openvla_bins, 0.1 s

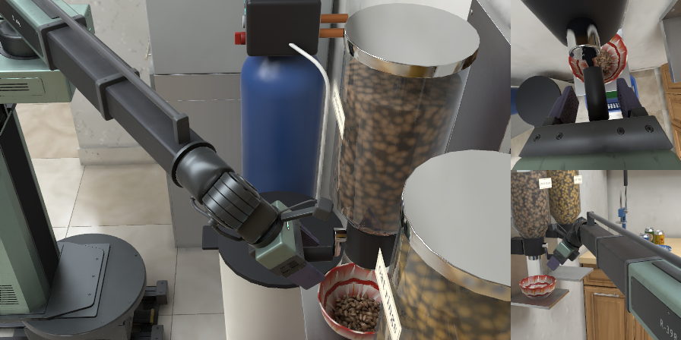R 85 147 965, 66 56 51, 4 64 -77, 63. Base. Camera 1836, 0 -76 -65

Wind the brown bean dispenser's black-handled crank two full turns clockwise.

115 128 127 128 130 126 255 128 128 128
